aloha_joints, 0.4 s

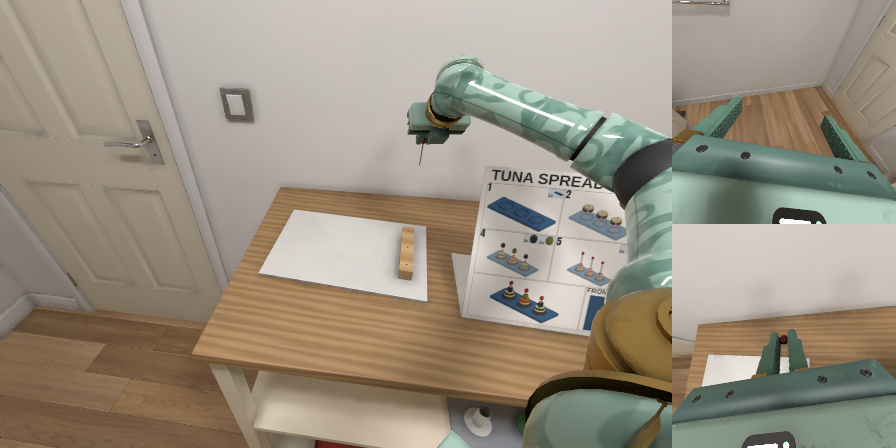R joints 78 81 -63 88 78 -81 -108, 531 -634 254, 55 -44 -71, -62 -78 1, 12. L joints 141 9 91 140 -25 -112 75, 281 573 324, 82 39 -43, 37 -92 -12, 110. Torso joints 365. Base. Head -38 38. Camera 125 -54 534, 62 -49 -61, -62 -78 0
[2.455, 0.153, 1.588, 2.442, -0.431, -1.948, 1.310, 1.00, 1.369, 1.413, -1.101, 1.544, 1.354, -1.418, -1.888, 0.11, 0.365, 0.000, 0.000, 0.000, -0.671, 0.660]

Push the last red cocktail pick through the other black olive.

[2.454, 0.153, 1.588, 2.442, -0.430, -1.948, 1.310, 1.00, 1.432, 1.381, -1.178, 1.449, 1.336, -1.353, -1.960, 0.08, 0.365, 0.000, 0.000, 0.000, -0.671, 0.660]
